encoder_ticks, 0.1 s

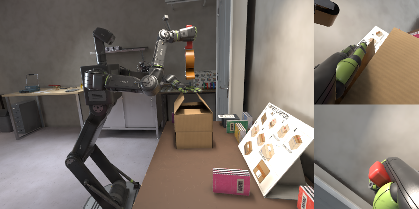R joints 79 12 -30 94 24 -63 111, 619 -14 676, 50 87 3, 86 -50 10, 60, tips 15 -35 108, 21 41 65, 5 39 65, -10 34 62, -20 32 63. L joints 79 29 -85 96 47 -30 37, 571 -52 261, 31 -36 -88, -58 66 -47, 29, tips 55 -104 74, 27 -143 97, 4 -153 102, -18 -145 97, -40 -122 85. Torso joints 466. Base. Camera 452 -1225 528, -7 97 -23, 100 6 -7
2948,2183,1709,3114,2323,1333,3314,60,15,-35,108,21,41,65,5,39,65,-10,34,62,-20,32,63,2941,2381,1078,3141,2582,1705,2466,29,55,-104,74,27,-143,97,4,-153,102,-18,-145,97,-40,-122,85,466,0,0,2048

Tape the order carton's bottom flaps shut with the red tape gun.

2958,2181,1694,3108,2321,1330,3325,63,15,-35,108,21,43,60,5,42,60,-10,36,57,-19,32,62,2934,2383,1079,3143,2574,1707,2468,30,55,-104,74,27,-143,97,4,-154,101,-17,-144,98,-40,-122,85,466,0,0,2048
